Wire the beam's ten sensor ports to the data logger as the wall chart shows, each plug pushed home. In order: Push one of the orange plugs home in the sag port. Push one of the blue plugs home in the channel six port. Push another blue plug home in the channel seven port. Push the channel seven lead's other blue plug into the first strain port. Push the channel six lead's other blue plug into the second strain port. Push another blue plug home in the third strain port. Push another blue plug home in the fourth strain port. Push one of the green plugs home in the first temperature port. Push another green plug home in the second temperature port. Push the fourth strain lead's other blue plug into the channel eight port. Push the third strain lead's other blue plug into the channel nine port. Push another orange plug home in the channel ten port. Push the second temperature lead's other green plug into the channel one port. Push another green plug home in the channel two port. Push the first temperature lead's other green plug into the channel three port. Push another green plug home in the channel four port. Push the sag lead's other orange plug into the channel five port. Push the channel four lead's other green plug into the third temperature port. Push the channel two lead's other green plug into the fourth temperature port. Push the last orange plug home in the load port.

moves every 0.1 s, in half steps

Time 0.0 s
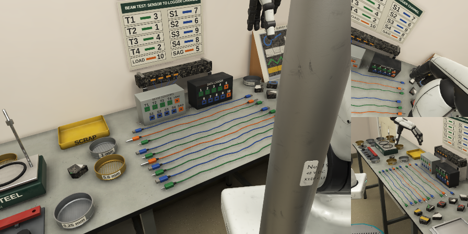C529 R566537451500600501495499600136t521485675i530648677m506649678r482650673l460647646e566484315

hold
hold
Ri501500500m501500500r500485502l500497502
Ri503500500m502500500r501441491l502469509
Rm503500500r502417458l509424494
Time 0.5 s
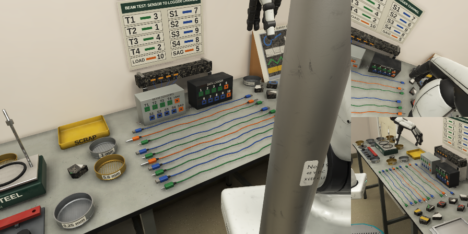C529 R566537451500600500495500600136t521485675i532648677m507649678r483603669l462623654e566484315

Ri502501500r503434425l510416453
Rr502473437l506450436
Rr501496470l501489454
R500500500l500502481
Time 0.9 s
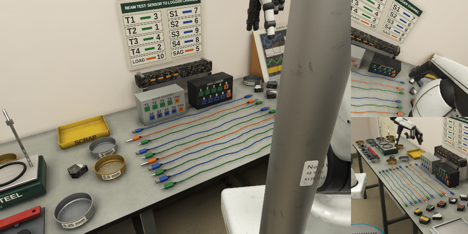C529 R566537451500600501495499600136t521484675i533648677m509649678r485557596l469554590e566484315

Ri501499500r500500497l501501494
R493506497500504500500t500506502i501494501m500494500l501501496
R482516492500510500500t500511501i500490500m500488500
R464532485500518500500t500511501i500494499m500488500
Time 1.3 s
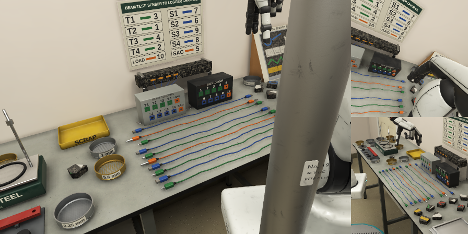C529 R563539450500600500501500600123t522493677i533636680m509640678r485557593l470556585e567484314

R451544482500526502500t500511500i500496498m500488500
R442552479500532502500t500511500i500493499m500488500
R436556479500534500500t500511500i500489500m500488500
R434558477500534500500t500511500i500489500m500488500
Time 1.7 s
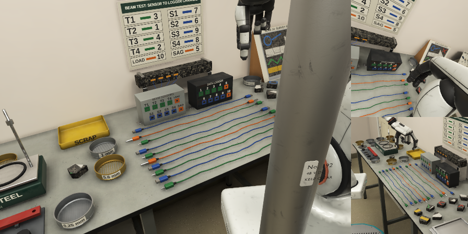C529 R550551445500600501525499597097t522507677i533626678m509624678r485557593l470556585e571485311

R436558477500534502500t500511500i500488500m500488500
R436558477500534502500t500510500i500489500m500488500
R434558479500534502500t500509500i500488500m500488500
R434558479498534502500t500509500i500488500m500488500
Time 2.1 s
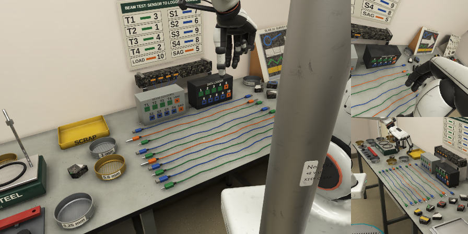C529 R535564440499600503549498587068t522520677i533610678m509608678r485557593l470556585e574484316

R434560477498534502500t500509500i500488500m500488500
R436558479498532502500t500510500i500488500m500488500
R441554480498530502500t500510500i500487500m500488500
R452546484498526502500t500511500i500487500m500488500
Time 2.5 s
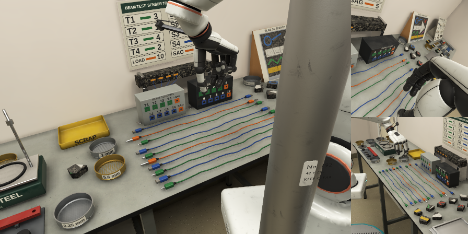C529 R521576435499600503569498573039t522532677i533594678m509592678r485557593l470556585e569482329

R465532487498520502500t500511500i500494500m500495500
R482518492t500512500i500494500m500496500
R495506497498502502500t500502499i500497499m500497499
Rt501510497i499491498m500492498r500501498l500500498
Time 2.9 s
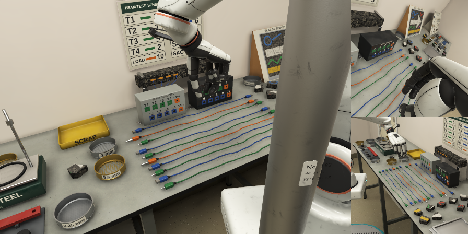C529 R517580434499600503574499568022t522543676i533586678m509585678r486557593l470556585e564482334

R502498500498500502500t500504500i500499500m500499500r500500501l501500500
R502498500t500508498i500497499m500498499r500500499l501500499
Rt499497501i501503501m500503501r500500501l500500501
Rt499500500i500501500m500501500
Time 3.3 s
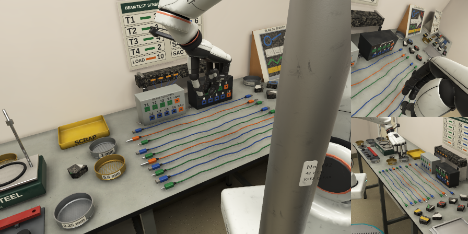C529 R517580434498600503574500568015t522548676i534584678m509584677r486557593l469556584e564482334

Rt500507498i499497499m500497499r500500498l500500498
R504498499t500500501i500501501m500501501r500500501l501500500
Ri501502501
Ri501503501m500503501
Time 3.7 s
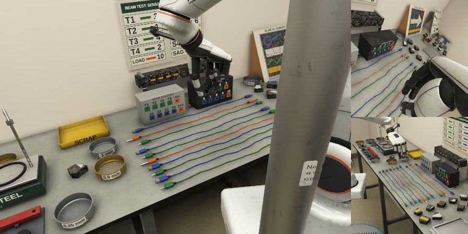C529 R518580434498600502574500568016t521548677i534585678m509585678r486557594l470556584e564482334

hold
hold
B501499501
B505494508
R502498500 B514485521
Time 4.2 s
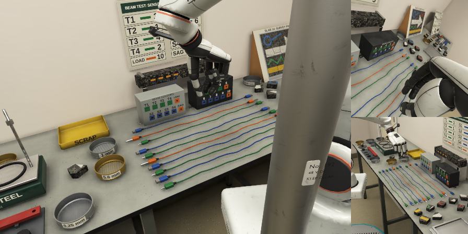C529 R517580434498600503572500569017t521547677i534585678m509585678r486557594l470556584e565482334

B524475535
B532468547
B538462556
B541458561
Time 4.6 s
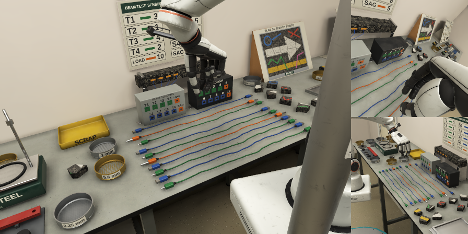C529 R514580441497600502561500579017t521547677i534585678m509585678r486557594l470556584e575482347

B543457564
B542458563
B539462557
B534466550
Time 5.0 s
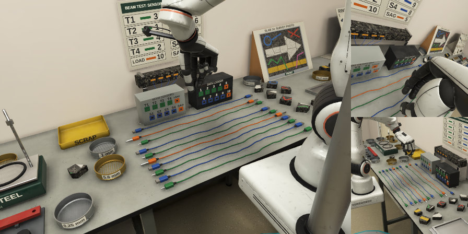C529 R508580449497600502546500589017t521547677i534585678m509585678r486557594l470556584e586482368

B525474538
B516482526
B507492512
hold
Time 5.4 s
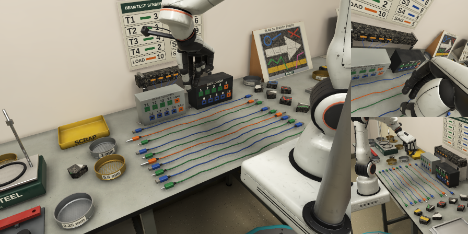C529 R506580451497600501540500592017t521547677i534585678m509585678r486557594l470556584e589482378

hold
hold
hold
R492508500500494500500t500499500i500501500m500501500
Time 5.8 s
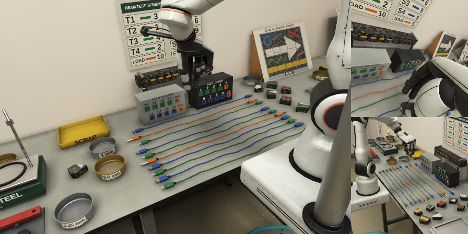C529 R505580451497600501540500592017t521547677i534586678m509585678r486557594l470556584e589482377

R480520500500486500500
R463532500500478500500
R453542500500472502500
R447548499500468502500
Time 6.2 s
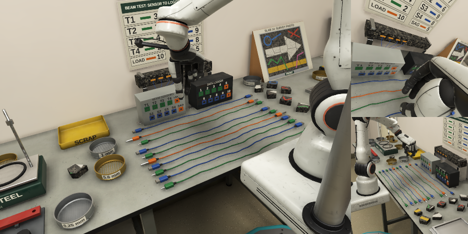C529 R496588450497600501523500597018t521547677i534586678m509586678r486557594l470556584e585483379

R444550498500466502500
R444550498500466502500
R444550498500466502500
R445550499501466504500
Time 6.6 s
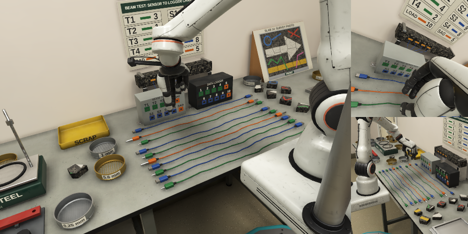C529 R484599450498600500497500600018t521547677i534586678m509586678r486557594l470556584e576484383

R445550499501466504500
R445548499499466504500
R442550498499464504500
R445546499501466504500
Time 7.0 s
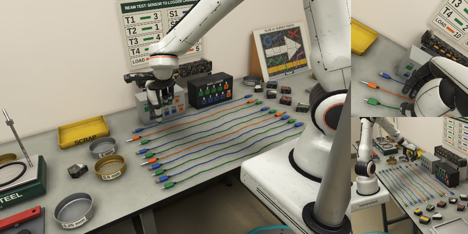C529 R471611449498600498471501596018t521547677i534586678m509586678r486557594l470556584e567487387

R449542499501470504500
R463532500501478504500
R475522499501484504500
R490508500
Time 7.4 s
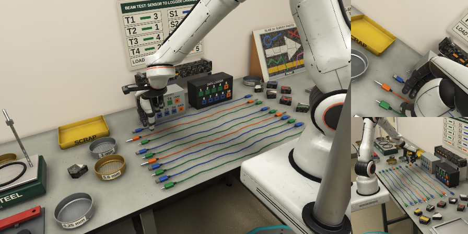C529 R463618449497600498456501590018t521547677i534586678m509586678r486557594l470556584e560490390

R498500500500498502500
hold
hold
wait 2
R487504499
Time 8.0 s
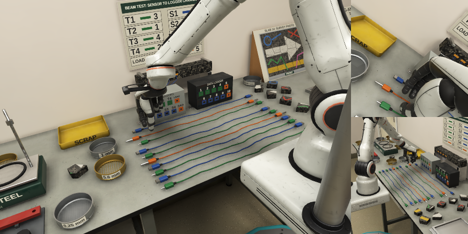C529 R463617449497600498456500590018t521547677i534586678m509586678r486557594l470556584e560490390

R471512498
R456520497
R450522496
R454522495
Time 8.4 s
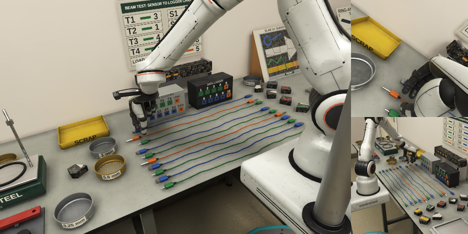C529 R454622448497600498456501590018t521547677i534586678m509586678r486557594l470556584e551494392

R465520497
R479520498
R492522500
R498522500
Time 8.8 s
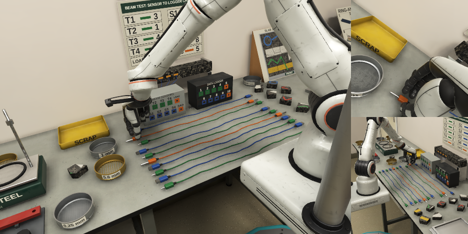C529 R448627448497600498457501590018t521547677i534586678m509586678r486557594l470556584e545498393

R500520500
R502510498
hold
Rm500501500
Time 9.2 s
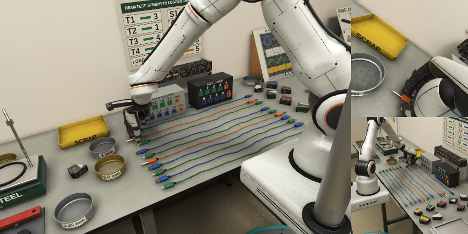C529 R448630448497600498456500590018t521547677i534586678m509586678r486557594l470556584e544499394

Rt500499500
Rt500503500i500497500m500498500
Rt500505500i500494500m500496500
Ri500494500m500496500
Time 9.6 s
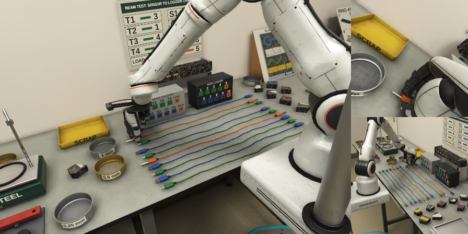C529 R448629447497600498456500590014t521548677i534584678m509585678r486557594l470556584e544499394

Rt500505500i500494500m500495500
R504502501t501506498i499497499m500498499r500500499
Rt502518494i498492496m500494496r500500496l500500497
Rt503528489i497488494m499489494l501500496
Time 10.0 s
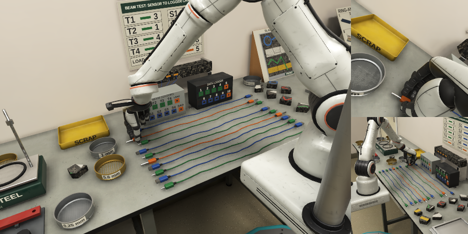C529 R448630448497600498456500590011t521550677i534581678m509583677r486557592l470556584e544499394

Rt504530488i497486494m499487494r500500496l501501496
Ri497485495r500500496l501501496
R504496499t503528489r500501496
R504490499r500501496l501501497
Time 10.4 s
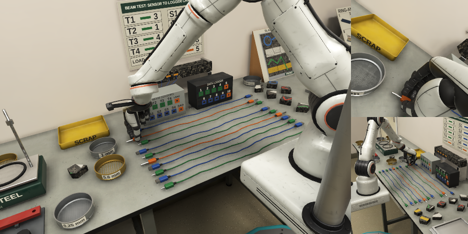C529 R448629448497600498456500590009t521552676i534581678m509583677r486557587l470557578e544499394

R504478501i497485494r500501496l500501497
R509468502500504500500
R520460508500516500500r500501496l500501497
R533460513500528500500
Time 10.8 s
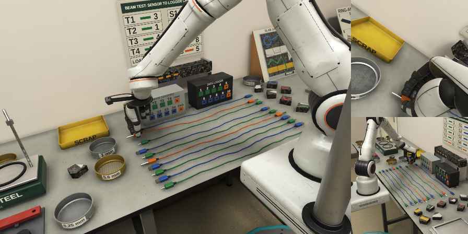C529 R450624449497600499461500592009t521552676i534581678m509583677r486558582l469558575e547496393

R540466516500532500500
R544476515500534500500r499502498l500501499
R545480517500536498500
R545482517500536498500
